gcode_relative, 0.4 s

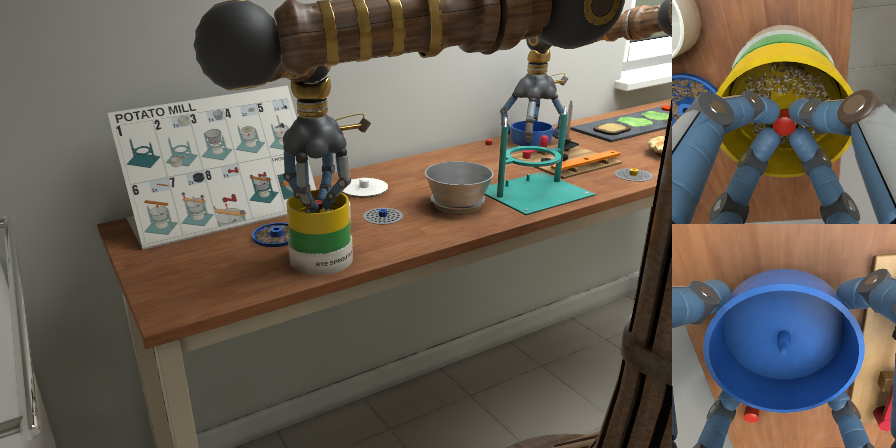R 654 -684 39, 0 1 -100, -42 91 1, 121, tips 0 -71 179, 71 0 179, 0 70 179, -70 0 179. L 565 300 138, 0 0 -100, -92 -39 0, 20, tips 0 20 178, 19 0 178, -1 -20 179, -20 0 178. Base. Camera -348 1081 642, 67 -61 -42, -69 -73 -4

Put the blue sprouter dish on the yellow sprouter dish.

T1 G91 G1 X0.0 Y-0.1 Z-0.3 A0.0 B0.0 C0.0 S106.5
T2 G91 G1 X0.1 Y0.1 Z7.9 A0.0 B0.0 C0.0 S0.0
T2 M100 (thumb) 0.0 -22.2 -12.5
T2 M100 (index) -31.4 -0.9 -20.4
T2 M100 (middle) 0.0 31.3 -21.3
T2 M100 (ring) 30.7 0.0 -20.3
